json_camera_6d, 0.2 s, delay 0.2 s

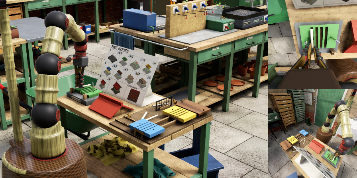R -321 -26 2438, -6 95 31, 68 26 -69, 9. Base. Camera 952, -1 -93 -37
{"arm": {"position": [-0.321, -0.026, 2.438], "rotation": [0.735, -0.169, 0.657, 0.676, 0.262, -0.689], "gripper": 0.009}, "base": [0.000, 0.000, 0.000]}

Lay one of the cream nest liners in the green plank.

{"arm": {"position": [-0.320, -0.023, 2.440], "rotation": [0.735, -0.168, 0.658, 0.676, 0.263, -0.688], "gripper": 0.009}, "base": [0.000, 0.000, 0.000]}
